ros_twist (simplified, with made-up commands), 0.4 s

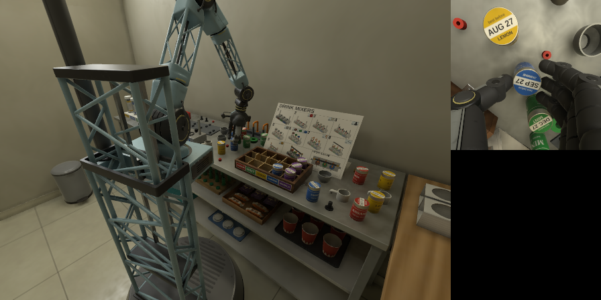R 549 -33 873, -3 18 -98, 86 50 7, 42, tips 0 -33 176, 30 29 178, 0 33 178, -30 30 178. Base. Camera -435 -510 1367, 78 43 -46, 47 -88 -3

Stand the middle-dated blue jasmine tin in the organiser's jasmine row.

twist: {linear: {x: -0.001, y: -0.002, z: 0.069}, angular: {x: 0.00, y: 0.00, z: 0.00}}
gripper: {position: 0.026}
thumb: {thumb_x: 0.000, thumb_y: 0.008, thumb_z: 0.000}
index: {index_x: 0.000, index_y: -0.008, index_z: 0.001}
middle: {middle_x: 0.000, middle_y: -0.009, middle_z: 0.000}
ring: {ring_x: 0.000, ring_y: -0.010, ring_z: 0.000}
cmd_vel: {linear: {x: 0.000, y: 0.000}, angular: {z: 0.000}}
